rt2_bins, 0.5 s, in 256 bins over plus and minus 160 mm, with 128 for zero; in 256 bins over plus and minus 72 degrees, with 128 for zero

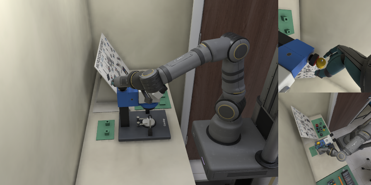R 496 -71 1083, -2 -90 -44, 100 -2 -1, 33, tips 13 8 105, 13 70 105, 5 37 59. Base. Camera 468 766 1597, -4 -82 -57, -100 6 -2

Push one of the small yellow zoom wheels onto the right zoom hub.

0 128 122 134 198 127 127 150 128 128 128 128 128 128 128 128 128 128 128 128
